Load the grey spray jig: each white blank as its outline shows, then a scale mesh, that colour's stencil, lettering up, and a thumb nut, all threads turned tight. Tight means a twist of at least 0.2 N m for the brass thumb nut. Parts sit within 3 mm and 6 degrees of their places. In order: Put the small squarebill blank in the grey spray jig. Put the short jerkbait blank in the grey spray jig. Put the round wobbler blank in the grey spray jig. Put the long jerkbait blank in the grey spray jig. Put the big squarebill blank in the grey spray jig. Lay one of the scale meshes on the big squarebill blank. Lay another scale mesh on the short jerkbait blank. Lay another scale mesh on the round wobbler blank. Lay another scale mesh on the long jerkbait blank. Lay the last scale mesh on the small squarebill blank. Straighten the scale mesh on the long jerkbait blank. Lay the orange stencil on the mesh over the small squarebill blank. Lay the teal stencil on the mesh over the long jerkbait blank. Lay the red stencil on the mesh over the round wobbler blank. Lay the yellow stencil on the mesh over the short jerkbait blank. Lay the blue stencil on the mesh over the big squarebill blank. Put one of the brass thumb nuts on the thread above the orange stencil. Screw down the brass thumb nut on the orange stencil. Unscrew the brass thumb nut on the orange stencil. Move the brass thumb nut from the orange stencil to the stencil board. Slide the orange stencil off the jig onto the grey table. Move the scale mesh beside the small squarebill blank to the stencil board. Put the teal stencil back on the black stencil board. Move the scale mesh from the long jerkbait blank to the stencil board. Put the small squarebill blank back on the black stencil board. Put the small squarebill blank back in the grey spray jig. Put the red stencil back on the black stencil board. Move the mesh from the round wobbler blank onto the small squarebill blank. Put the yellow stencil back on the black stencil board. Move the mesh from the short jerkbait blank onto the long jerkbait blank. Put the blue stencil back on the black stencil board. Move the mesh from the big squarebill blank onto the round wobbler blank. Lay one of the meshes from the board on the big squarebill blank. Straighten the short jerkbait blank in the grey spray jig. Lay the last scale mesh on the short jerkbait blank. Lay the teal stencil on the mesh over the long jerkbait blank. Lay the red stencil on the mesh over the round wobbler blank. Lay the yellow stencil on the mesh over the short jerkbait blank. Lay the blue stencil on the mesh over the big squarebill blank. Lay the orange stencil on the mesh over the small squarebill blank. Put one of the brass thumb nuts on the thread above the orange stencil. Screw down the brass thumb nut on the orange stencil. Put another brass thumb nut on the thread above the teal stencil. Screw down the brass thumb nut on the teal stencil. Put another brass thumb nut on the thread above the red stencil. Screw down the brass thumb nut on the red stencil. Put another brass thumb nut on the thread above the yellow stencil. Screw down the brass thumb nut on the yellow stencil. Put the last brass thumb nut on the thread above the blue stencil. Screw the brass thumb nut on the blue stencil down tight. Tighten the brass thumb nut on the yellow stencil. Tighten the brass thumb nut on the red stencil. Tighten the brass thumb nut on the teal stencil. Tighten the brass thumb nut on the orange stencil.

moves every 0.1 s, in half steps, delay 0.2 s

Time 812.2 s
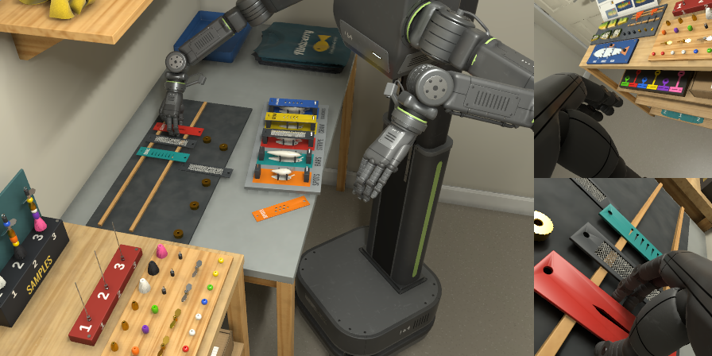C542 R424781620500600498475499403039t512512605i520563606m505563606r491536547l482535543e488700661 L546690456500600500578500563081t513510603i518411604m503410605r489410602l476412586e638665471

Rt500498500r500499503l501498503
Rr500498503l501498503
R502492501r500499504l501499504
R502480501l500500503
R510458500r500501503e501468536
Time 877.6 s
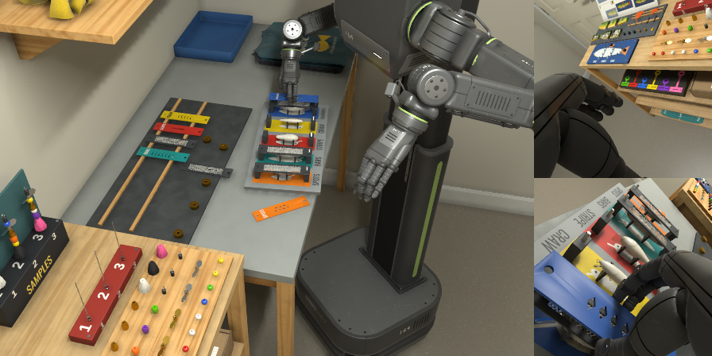C542 R516768641501600498486498401034t513515605i520562605m505562605r492535549l482535544e584699675 L547690456500600500578500563081t513510603i518411604m503410605r489410602l476412586e638665471

R499478502t500512498i500494499l500500499
R490474503t500513497m500494498
R475478504i499494499r500501499
R444486509
R412492512500502500500t502513498m499494499
R381498517500504500500
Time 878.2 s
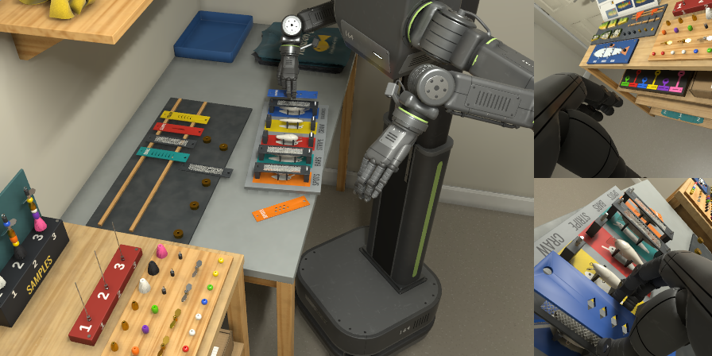C542 R513764642501600498486498401034t512516604i520562605m506562605r491536547l482535543e581699677 L547690456500600500578500563081t513510603i518411604m503410605r489410602l476412586e638665471

R360500519500506500500e369528543
R349500520500506500500e358520542
R346498521500508500500e349500543
R346498521499508502500e351498527
R346498521500508503500
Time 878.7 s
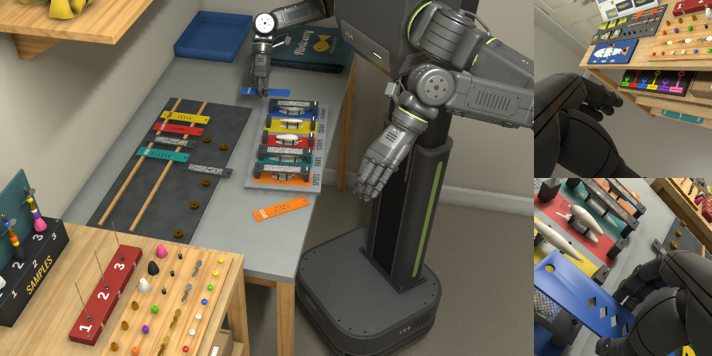C542 R486763645501600498483498401034t513516604i520562605m505562605r491536547l482535543e554705685 L547690456500600500578500563081t513510603i518411604m503410605r489410602l476412586e638665471

R346502521500508503500
R346506521500508503500
R349518520502506501500
R357530516502506501500e362502448
R382548515e379502441
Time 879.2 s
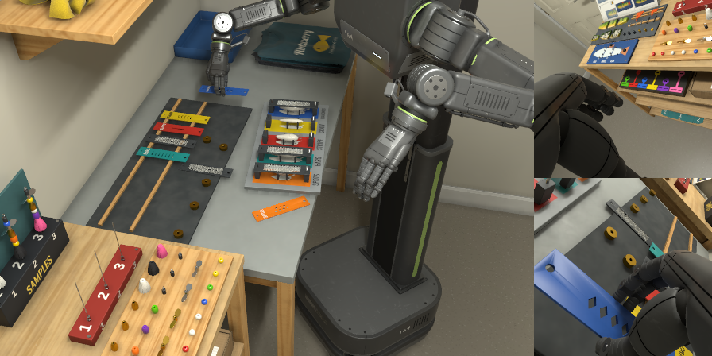C542 R453764649501600497478497403034t513516604i520562605m505562605r491536547l482535543e523706682 L546690456500600500578500563081t513510603i518411604m503410605r489410602l476412586e638665471

R413562513502504504500t500513498e405506437
R452560507
R482550501
R498538499502500501500
R503528500
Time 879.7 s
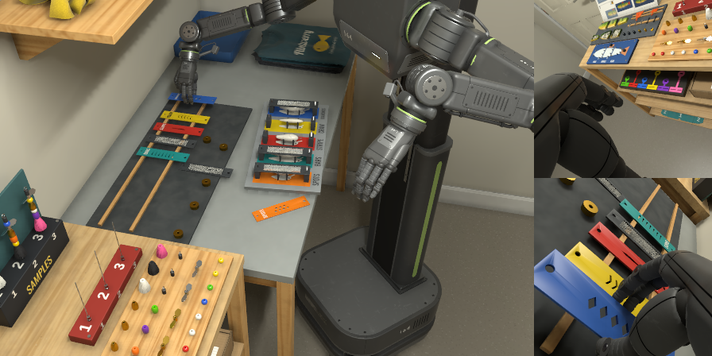C542 R432775651501600497475498403034t512516605i520562605m505562605r491536547l482535543e504707671 L546690456500600500578500563081t513510603i518411604m503410605r489410602l476412586e638665471

R503520500
R503516500
R500510500
Rt500510498i500495499m500495498
Rt500503500i500498500m500498500
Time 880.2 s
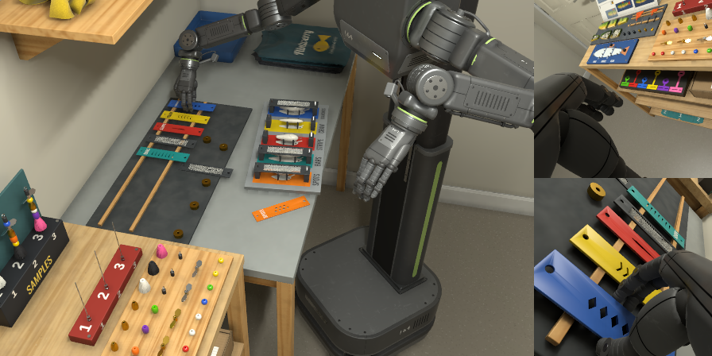C542 R432781651501600498475498403034t512516605i520562605m505562605r491536547l482535543e502709667 L546690456500600500578500563081t513510603i518411604m503410605r489410602l476412586e638665471

R502500501500500497500t500499500i500501500m500501500
Rt500499500i500502500m500502500
Rt500498500i500502500m500502500
Rt500498500i500502500m500502500
Rt500495500i500505500m500506500r500499501l500500501
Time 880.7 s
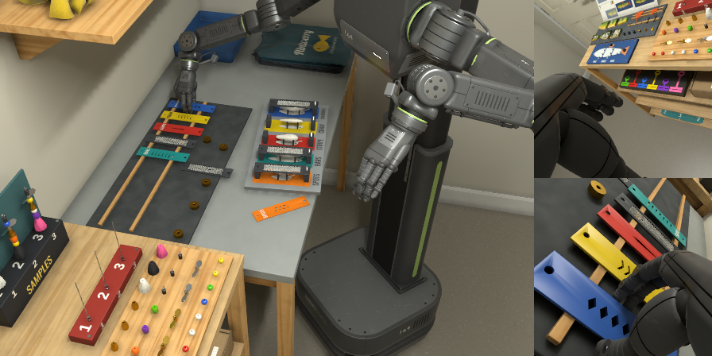C542 R432781651502600498475498403037t512514605i520564605m505564605r491536547l482535543e501709667 L546690456500600500578500563081t513510603i518411604m503410605r489410602l476412586e638665471

Ri500505500r500500503l501498502
Ri500504500r500499503l501499504
Rr500498504l500499503
Rr500498504
R503498500l500500501
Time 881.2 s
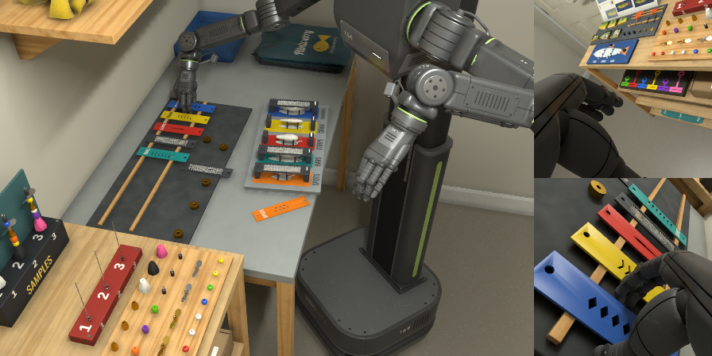C542 R432781651502600498475498403048t512509605i520569605m505570605r491535550l482533546e501709667 L546690456500600500578500563081t513510603i518411604m503410605r489410602l476412586e638665471

Rl500500501
Rr500500502
Rl500500501
Rl501500501
Rl501500501
Rr500500501l500500501
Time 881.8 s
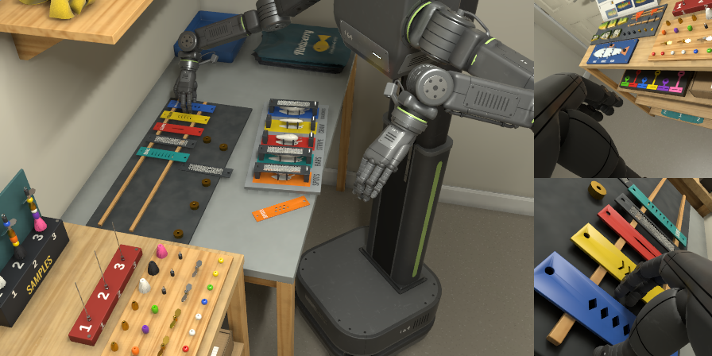C542 R432781651502600498475498403048t512509605i520569605m505570605r492533555l482533548e501709667 L546690456500600500578500563081t513510603i518411604m503410605r489410602l476412586e638665471

R503490500l500500501
R503476500l500500501
R513452499
R533430499
R569422494499498502500
R611428487499496502500
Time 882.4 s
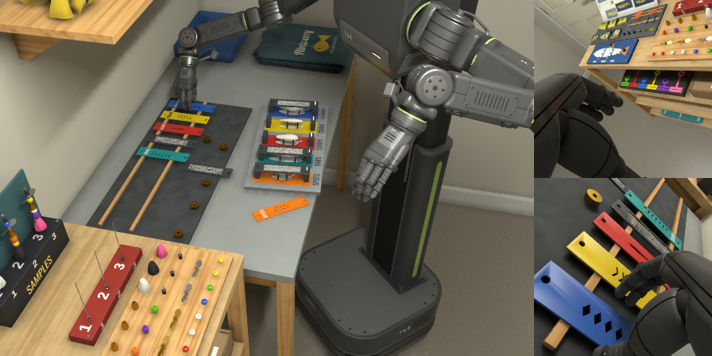C542 R434774651502600498475499403048t512509605i520569605m505570605r492533556l482533549e506707673 L546690456500600500578500563081t513510603i518411604m503410605r489410602l476412586e638665471

R645444482499494502500
R663462478498492499500
R671478477498492499500
R671490477498492499500
R671496479500492500500
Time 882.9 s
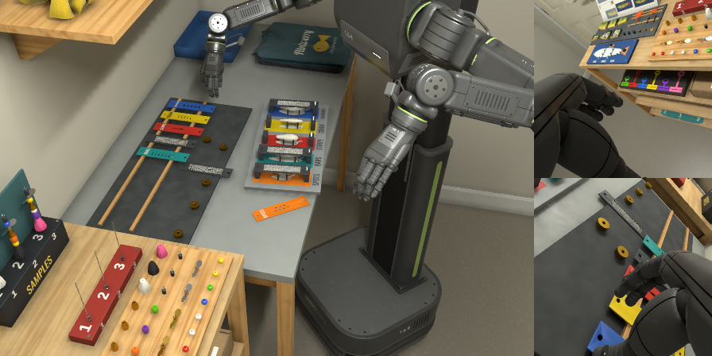C542 R462763647500600498479498402048t512509605i520569605m505570605r492533556l482533549e533700689 L546690456500600500578500563081t513510603i518411604m503410605r489410602l476412586e638665471

R671498479500492500500e661492484
R671500479500492500500e672506452
R669500480498494499500e675506430
R650502481e656498423
R622508486498496499500e619486436
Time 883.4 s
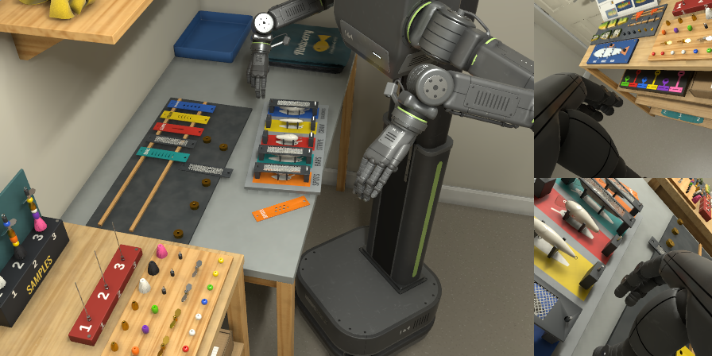C542 R499763643499600498484498401048t512509605i520569605m505570605r492533556l482533549e568699685 L546690456500600500578500563081t513510603i518411604m503410605r489410602l476412586e638665471

R584516490
R545526496
R518524499
R504516501
hold
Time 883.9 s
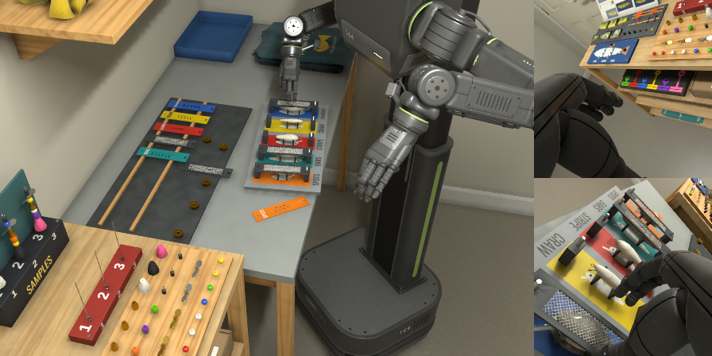C542 R516766641499600498486497401048t512509605i520569605m505570605r492533556l482533549e584697676 L547690456500600500578500563081t513510603i518411604m503410605r489410602l476412586e638665471

hold
hold
hold
hold
R497502500
R496502502
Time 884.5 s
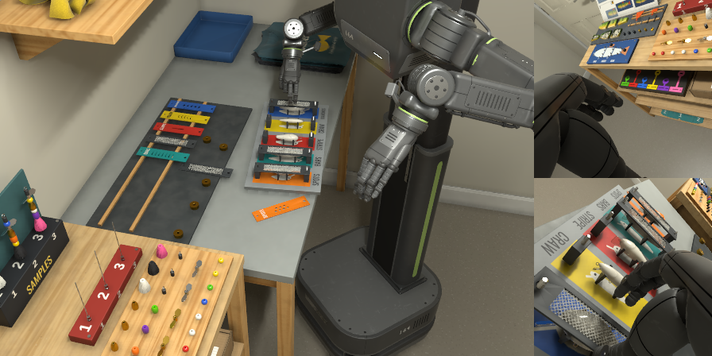C542 R516767641500600498486497401048t512509605i520569605m505570605r492533556l482533549e584697675 L547690456500600500578500563081t513510603i518411604m503410605r489410602l476412586e638665471

hold
hold
hold
R500508500502500501500
R500516500
R500522500
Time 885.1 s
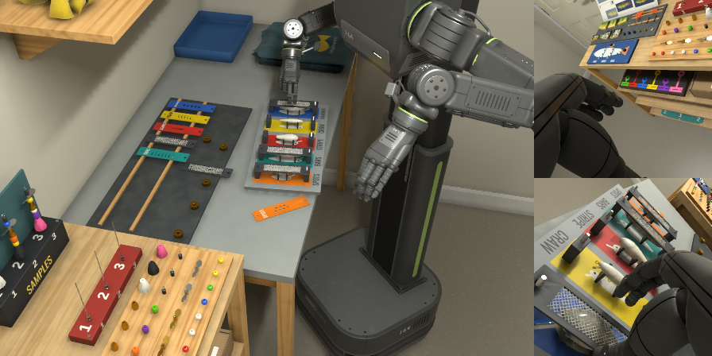C542 R516767641500600498486498401048t512509605i520569605m505570605r492533556l482533549e584698675 L547690456500600500578500563081t513510603i518411604m503410605r489410602l476412586e638665471

R499526502501500498500
R499524502
R499520502
R500514500500500500500
R500510500t501502500i500497500m500497500
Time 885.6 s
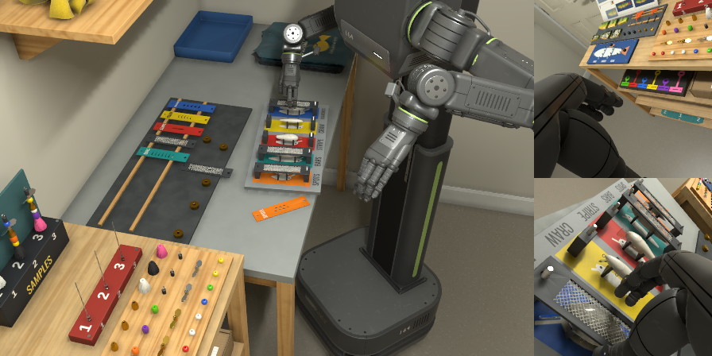C542 R516772641500600499486499401048t512509605i520569605m505570605r492533556l482533549e583700675 L547690456500600500578500563081t513510603i518411604m503410605r489410602l476412586e638665471

Rt501505500i500495500m500495500
R499502502500500497500i500495500m500495500
Rt500505500i500495500m500495500
Rt500504500i500495500m500495500
Rt500504500i500495500m500495500
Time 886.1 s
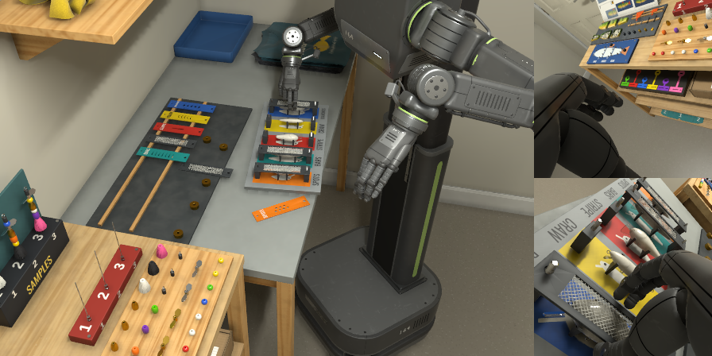C542 R516774641501600498486499401040t513513605i520565605m505565605r492533556l482533549e582701675 L547690456500600500578500563081t513510603i518411604m503410605r489410602l476412586e638665471

Rt500499500i500499500m500495500
Rt500504499m500499499
Rt500510498i500497499m500498498r500501498l501500499
Rt501515497i499494499m500496498r500500497l501500498
Rt501512498
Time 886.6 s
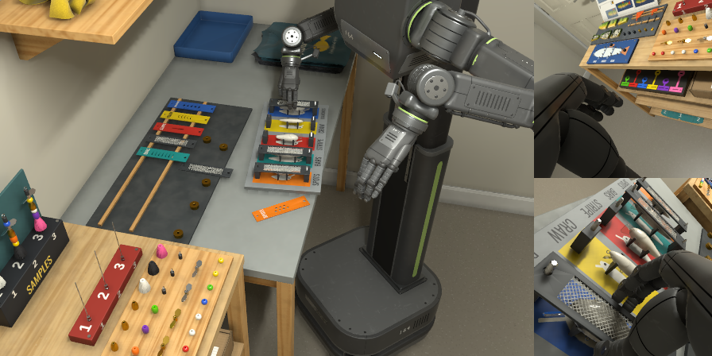C542 R516774641501600498486499401035t513514604i520562605m505562605r492534555l482533549e582701675 L547690456500600500578500563081t513510603i518411604m503410605r489410602l476412586e638665471

Rt501512498i499493499m500494499r500500498l500500498
R499498502r500500498l500500498
R499494502r500500498
R499490502
R499488502r500500498l500501498
R499488502
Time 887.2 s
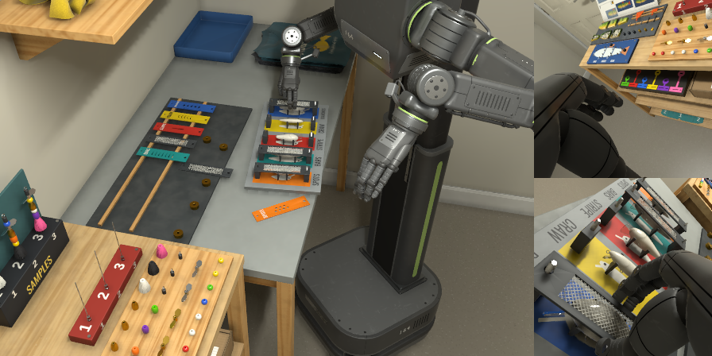C542 R516773641501600498486499401034t513515604i520561605m505562605r492533551l482533546e582700675 L547690456500600500578500563081t513510603i518411604m503410605r489410602l476412586e638665471

R500486500
R500484500r500501498l500501498
R500484500
R500484500
R499486502
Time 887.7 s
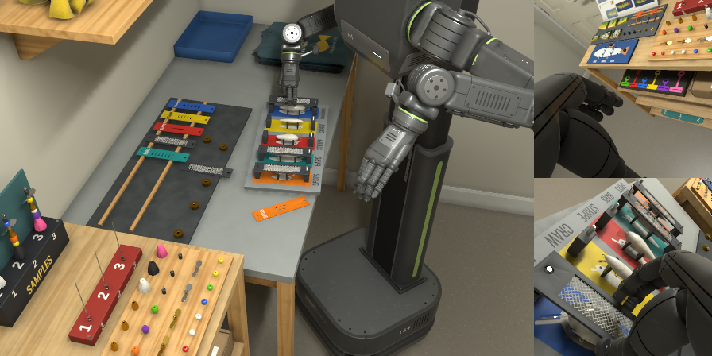C542 R516770641501600498486499401034t513515604i520561605m505562605r492534549l482535543e583699676 L547690456500600500578500563081t513510603i518411604m503410605r489410602l476412586e638665471

Rr500501499
hold
hold
hold
R500488500
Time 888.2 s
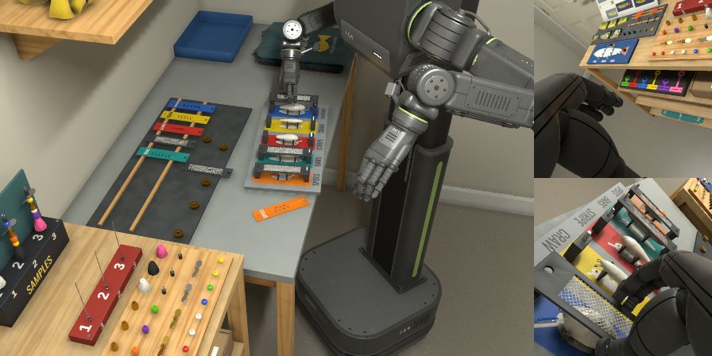C542 R516768641501600498486499401034t513515604i520561605m505562605r492535547l482535543e583698676 L547690456500600500578500563081t513510603i518411604m503410605r489410602l476412586e638665471

R498478499
R493472492
R484476481
R468484456
R452492430
R447496397e444568481
